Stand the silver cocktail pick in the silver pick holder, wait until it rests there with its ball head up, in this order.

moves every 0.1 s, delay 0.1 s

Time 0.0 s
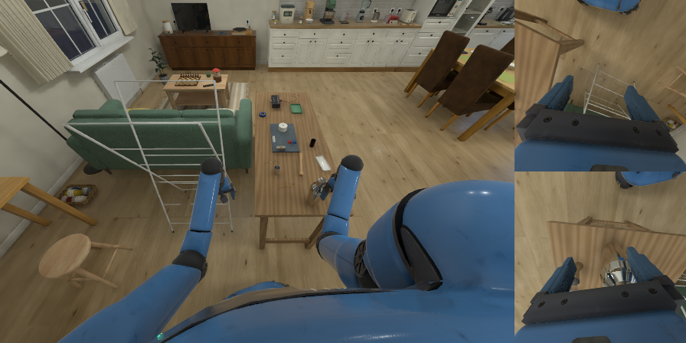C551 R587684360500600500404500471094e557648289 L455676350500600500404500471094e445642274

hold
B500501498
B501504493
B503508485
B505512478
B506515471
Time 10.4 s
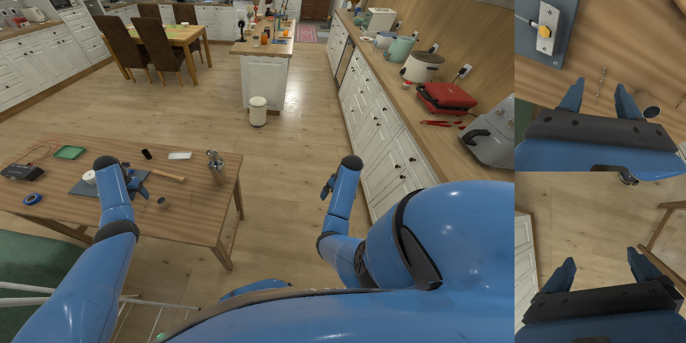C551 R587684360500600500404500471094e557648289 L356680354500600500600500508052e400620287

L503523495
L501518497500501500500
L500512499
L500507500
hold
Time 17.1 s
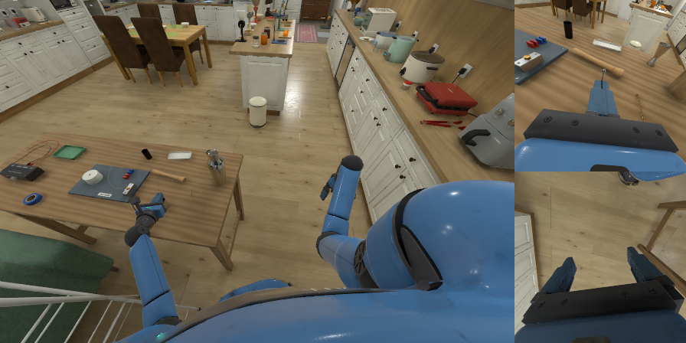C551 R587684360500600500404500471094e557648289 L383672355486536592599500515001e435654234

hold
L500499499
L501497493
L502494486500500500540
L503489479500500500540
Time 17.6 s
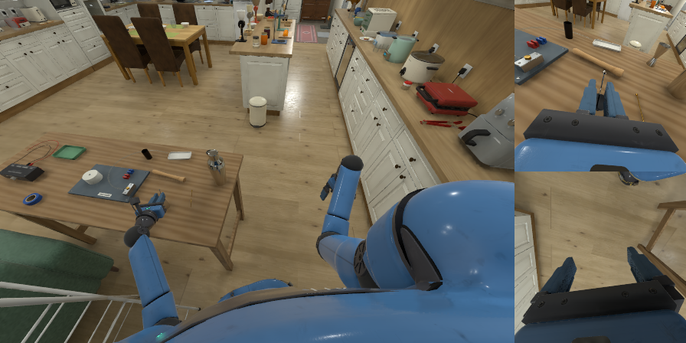C551 R587684360500600500404500471094e557648289 L383672353486536592599500515018e436654233

L504484474500500500540
L505481471500500500540
L505480472500500500533
L503482477
L502485484
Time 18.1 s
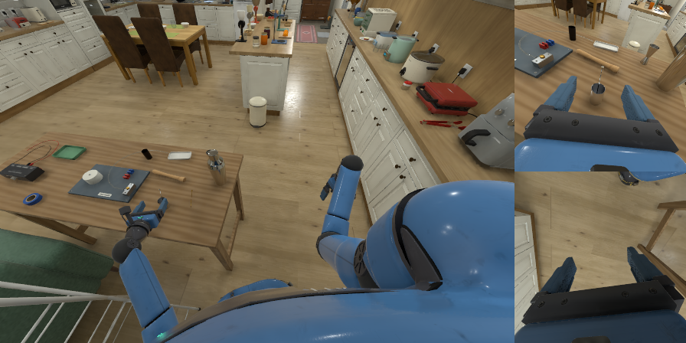C551 R587684360500600500404500471094e557648290 L385663339486536592599500515090e443654224

L501492492
hold
L500500500
hold
hold
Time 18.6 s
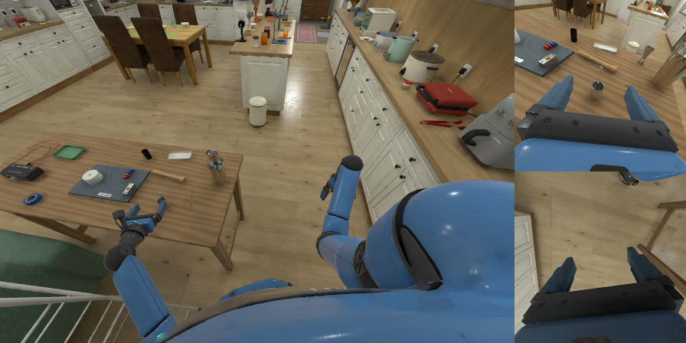C551 R587684360500600500404500471094e557648289 L386659335486536592599500515094e445654221

hold
hold
hold
hold
hold
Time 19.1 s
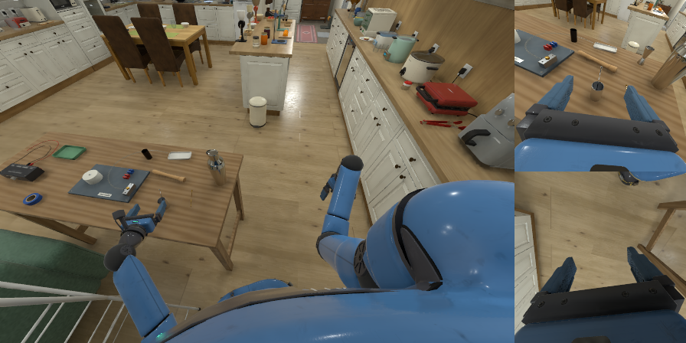C551 R587684360500600500404500471094e557648289 L386659335486536592599500515094e445654222

hold
hold
hold
hold
hold
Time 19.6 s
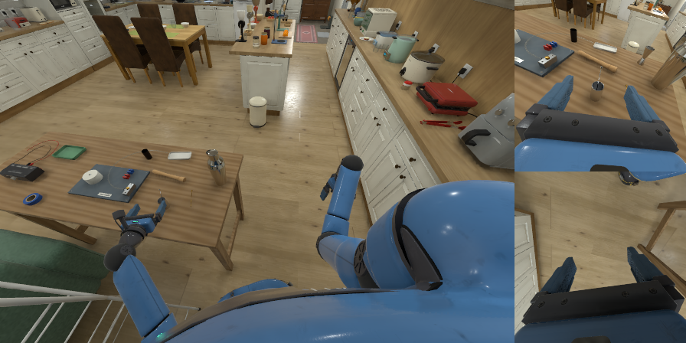C551 R587684360500600500404500471094e557648289 L386659335486536592599500515094e445654222

hold
hold
hold
hold
hold
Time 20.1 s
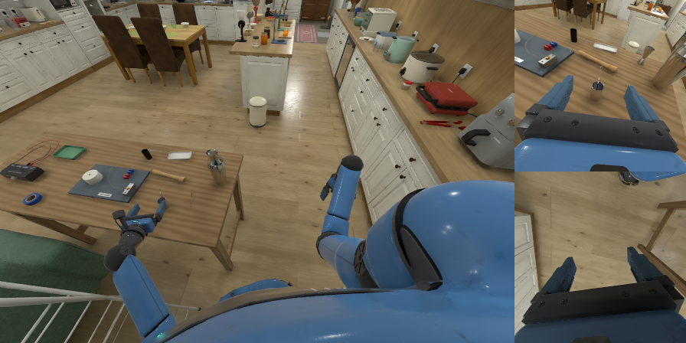C551 R587684360500600500404500471094e557648289 L386659335486536592599500515094e445654221

hold
hold
hold
hold
hold
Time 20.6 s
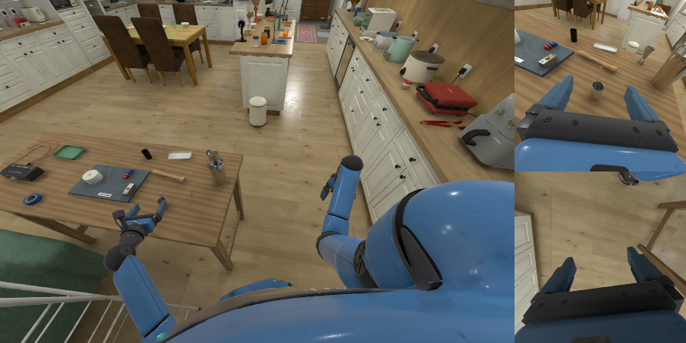C551 R587684360500600500404500471094e557648289 L386659335486536592599500515094e445654221

hold
hold
hold
hold
hold
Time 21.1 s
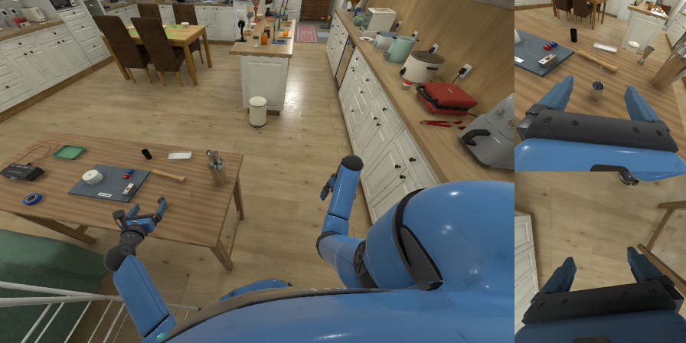C551 R587684360500600500404500471094e557648289 L386659335486536592599500515094e445654221

done
